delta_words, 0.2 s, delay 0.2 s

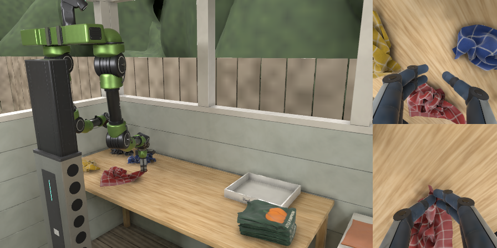R -300 784 1901, 0 100 0, 19 0 -98, 0, tips 0 -6 146, 12 6 147, -12 9 146. L -525 721 2156, 0 100 0, 98 0 19, 26, tips 0 23 146, 12 -20 146, -12 -21 146. Base. Camera 1659, -1 25 97, 100 2 0

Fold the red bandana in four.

R right 48 up 1 near 14 cw 3t500525484i500481489m500481491 L right 0 open 1t500500500i500500500m500500500 B500500500
